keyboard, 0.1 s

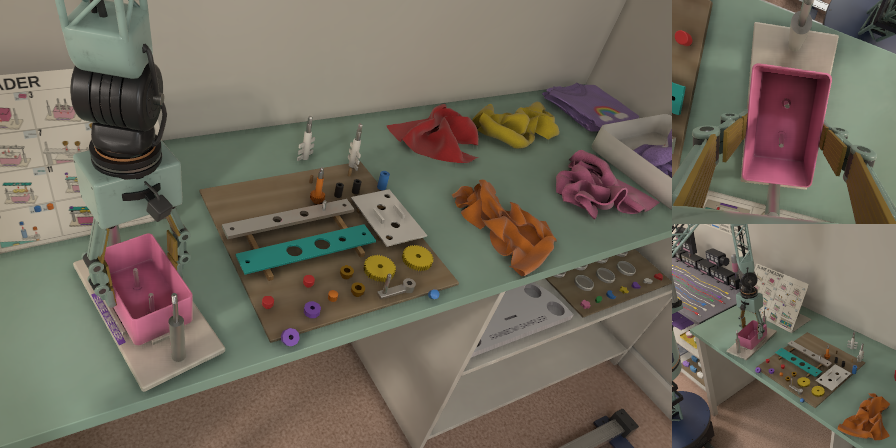R -215 704 612, 0 100 -1, -79 0 -61, 99. Base. Camera 780, 10 66 75, 99 -14 0

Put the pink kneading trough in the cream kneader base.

> d1 f1 x10
